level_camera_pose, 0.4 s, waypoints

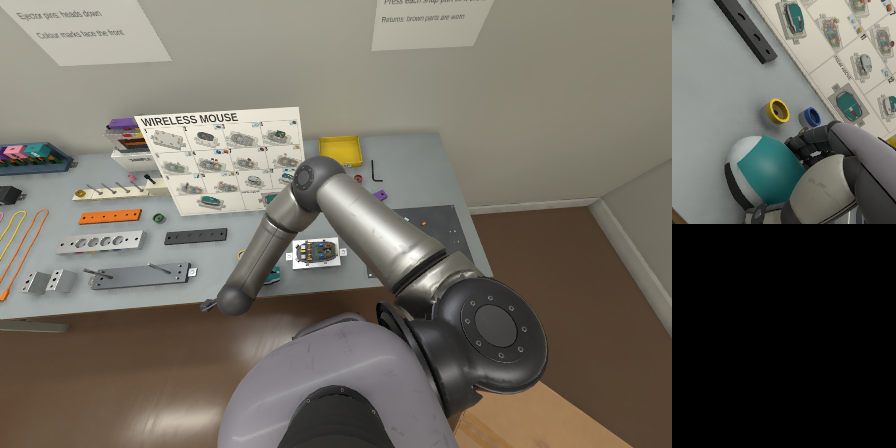R -227 677 175, 0 100 -1, -13 1 99, 54, tips 13 5 105, 18 72 105, 3 72 105, -10 71 102. Base. Head -20 64. Camera 685, 0 90 45, 100 0 0
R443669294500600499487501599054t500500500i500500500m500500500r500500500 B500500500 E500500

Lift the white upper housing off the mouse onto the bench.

R443669294500600499487501599066t500491499i500509500m500509500r500510500 E502498
